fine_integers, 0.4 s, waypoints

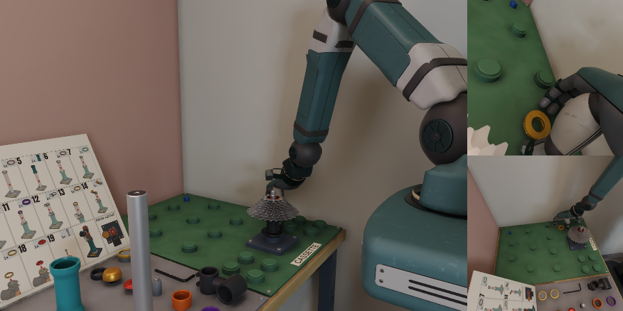R 515 -249 18, 6 8 -99, 78 -63 -1, 52, tips 15 13 124, 21 80 125, 4 80 126. Base. Camera 4 632 405, 58 -79 -20, -81 -59 -1
51454,-24877,1798,-27861,-13343,-1401,5192,1482,1330,12424,2108,8011,12501,397,8033,12554,0,0,0

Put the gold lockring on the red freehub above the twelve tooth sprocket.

51479,-24890,1426,-27872,-13343,-1402,4172,1482,1930,12424,2108,7511,12501,408,7483,12522,0,0,3
